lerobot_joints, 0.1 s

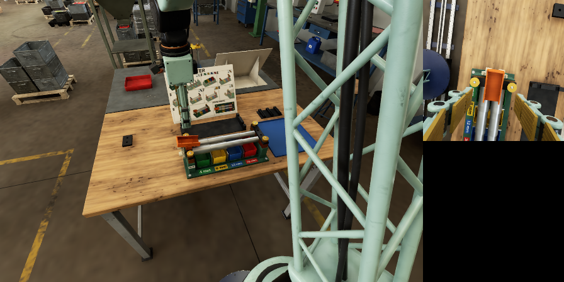R joints -13 20 114 0 46 103, 650 142 295, 0 0 -100, 100 0 0, 80. Torso joints 166. Base. Head -15 45. Camera 59 189 738, 68 -18 -71, -26 -97 0
{"j1.pos": -13.0, "j2.pos": 20.3, "j3.pos": 113.8, "j4.pos": -0.3, "j5.pos": 46.0, "j6.pos": 102.9, "grip.pos": 46, "t1.pos": 166.2, "forward.pos": 0.0, "left.pos": 0.0, "turn_left.pos": 0.0, "pan.pos": -14.9, "tilt.pos": 45.0}

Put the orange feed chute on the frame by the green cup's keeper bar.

{"done": true}
